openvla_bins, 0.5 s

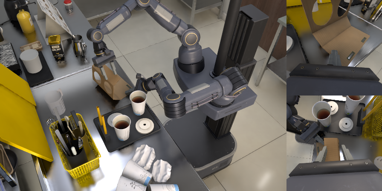R -176 -110 1467, 28 84 46, -77 49 -42, 48. L -91 -16 1603, -80 28 52, 17 -74 65, 0. Base. Camera 2009, -2 -66 -75

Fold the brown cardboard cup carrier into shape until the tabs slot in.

157 127 163 128 128 128 112 128 128 128 128 128 128 0 128 128 128
